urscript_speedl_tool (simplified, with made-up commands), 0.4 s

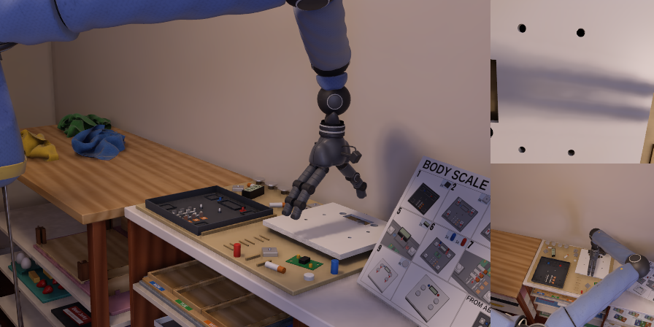R 208 497 1469, 0 100 0, -79 0 -62, 152, tips 0 -119 157, 15 118 160, -15 118 160. Base. Camera 588, 0 26 97, 100 -2 0

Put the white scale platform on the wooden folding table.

speedl(in_tool([0.017, 0.007, 0.078, 0.00, 0.00, 0.02]), a=5)
rq_move(0)
set_thumb([0.000, 0.012, 0.012])
set_index([0.000, -0.019, 0.008])
set_middle([0.000, -0.019, 0.008])
set_base([0.000, 0.000, 0.000])
